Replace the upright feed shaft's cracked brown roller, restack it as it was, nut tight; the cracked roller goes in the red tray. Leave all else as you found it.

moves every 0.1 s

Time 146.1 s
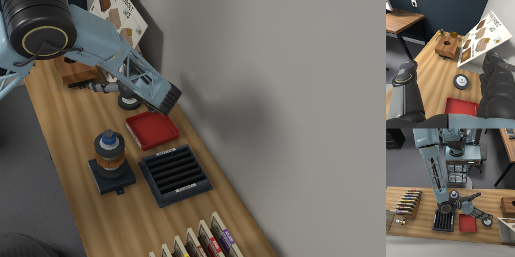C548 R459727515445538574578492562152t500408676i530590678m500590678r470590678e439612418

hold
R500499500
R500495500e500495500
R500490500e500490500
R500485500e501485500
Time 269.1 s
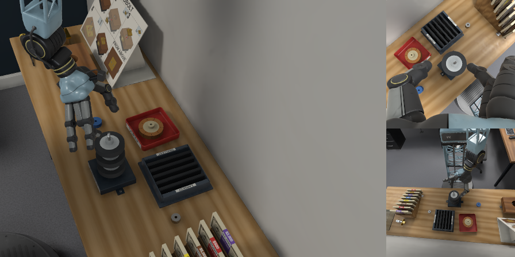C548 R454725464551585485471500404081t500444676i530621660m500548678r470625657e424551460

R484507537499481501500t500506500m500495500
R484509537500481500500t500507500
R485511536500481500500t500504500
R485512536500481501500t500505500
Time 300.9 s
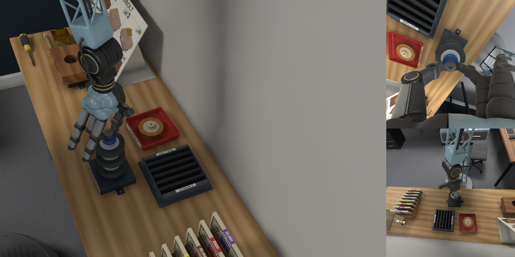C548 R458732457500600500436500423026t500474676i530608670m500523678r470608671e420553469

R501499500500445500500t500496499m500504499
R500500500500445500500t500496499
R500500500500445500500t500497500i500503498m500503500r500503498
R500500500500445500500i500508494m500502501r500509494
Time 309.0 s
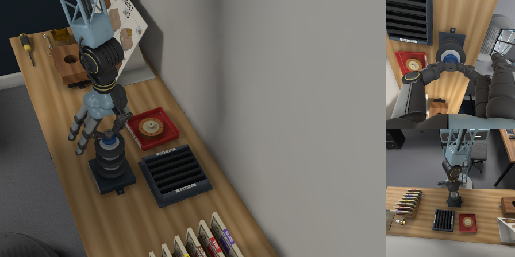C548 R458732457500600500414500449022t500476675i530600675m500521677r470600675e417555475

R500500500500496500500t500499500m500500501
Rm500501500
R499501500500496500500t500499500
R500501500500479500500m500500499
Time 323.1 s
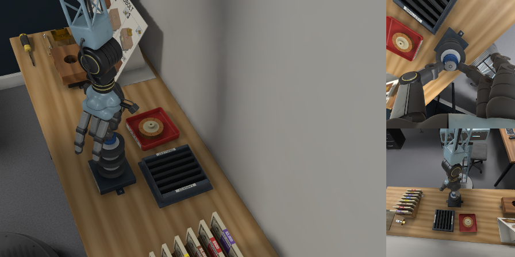C548 R458732457500600500453500412031t500472675i530598674m500526677r470597675e421552466

R500498500t500485501i500518490m500513501r500522486
R500490500t500487501i500514491m500512501r500516489
R500481500499500499500t500488500i500511491m500511500r500511491e481487502
R499476500497501495500t500488500m500512500r500507494e472482502
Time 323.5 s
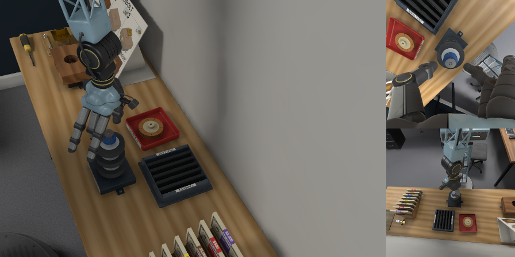C548 R458726457501600499453500412065t500455676i530620661m500543678r470621660e418549466

R497476501495501490500t500487500i500506495m500512500e464481506
R497478501494501488500t500489500m500511500e460485512
R496481503494500490500r500501499e461489516
R496483503495500491500e462494519
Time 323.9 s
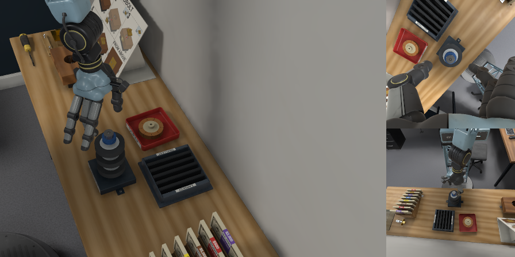C548 R457717458516598491452500412087t500444676i530625657m500554678r470624657e403542469

R496485502495501492500e461496521
R495486502495501492500e460499522
R495486503495501492500e459501522
R494487504496501492500e459503523
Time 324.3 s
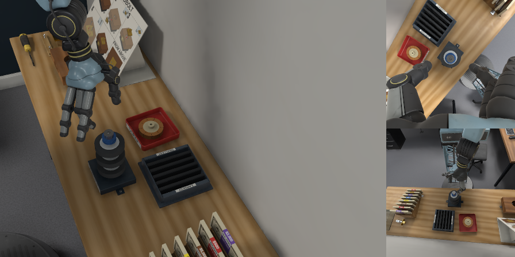C548 R456712458525596485451500413089t500443676i530625657m500555678r470624657e387541477

R493488503496501492500e458505524
R493488503495500492500e456508524
R493489503495500493500e455511524
R493489503496501493500e453514524
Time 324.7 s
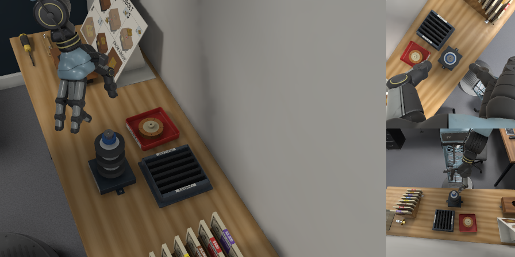C548 R453706460536591479450500413089t500443676i530625657m500555678r470624657e370543486

R493489504496501493500e452516524
R493490504496500493500e454517522
R496494502497500495500e470513514
R499498500e487507506
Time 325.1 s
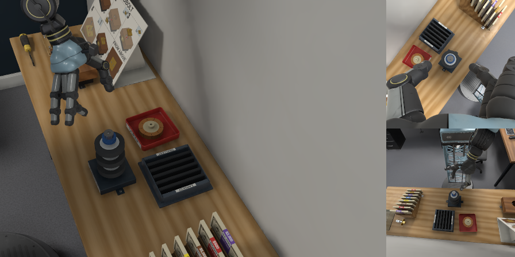C548 R451702461543587475450500414089t500443676i530625657m500555678r470624657e354548494

Re497503503
hold
hold
hold
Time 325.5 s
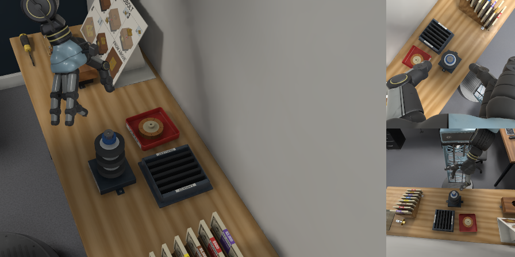C548 R451702461543586475450500414089t500443676i530625657m500555678r470624657e353549494

hold
hold
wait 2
R501501499
hold
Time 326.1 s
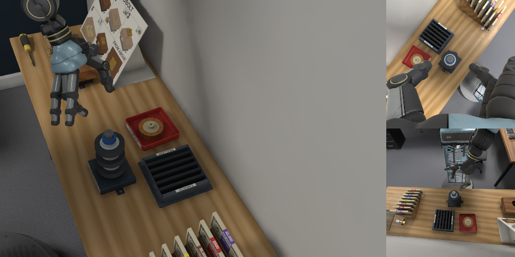C548 R451702461543586475450500414089t500443676i530625657m500555678r470624657e353549494

hold
R500499500
hold
hold
